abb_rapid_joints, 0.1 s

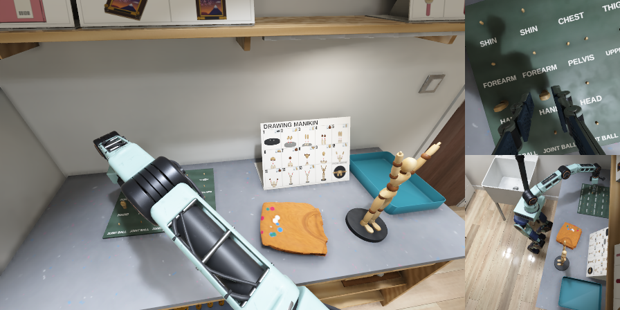R joints -55 68 -15 42 8 62 37, 522 531 861, 17 3 -98, 17 -99 0, 32. Torso joints 345. Base. Head 3 39. Camera 5 139 1493, 78 4 -63, 5 -100 0
MoveAbsJ [-54.8,68.4,-14.6,42.4,8.0,62.4,37.2], vmax, fine, tool0;
g_MoveTo 31.7;
Set_torso [345.2];
Set_base [0.0,0.0,0.0];
Set_head [2.9,38.9];

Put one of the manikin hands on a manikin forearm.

MoveAbsJ [-54.8,69.3,-14.3,43.6,8.1,60.1,37.1], vmax, fine, tool0;
Set_base [-0.2,-0.1,0.0];
Set_head [3.0,39.0];
